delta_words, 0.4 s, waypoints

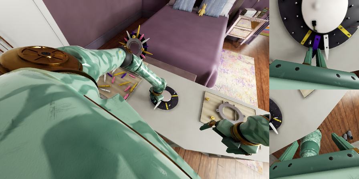R 361 481 49, 0 100 0, 67 0 -74, 110. L 155 696 350, 0 100 -1, 44 -1 -90, 13. Base. Head 48 57. Camera 737, 0 84 54, 100 0 0

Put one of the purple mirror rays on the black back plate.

R right 0 L down 17 tipaway 0 close 13 B500500500
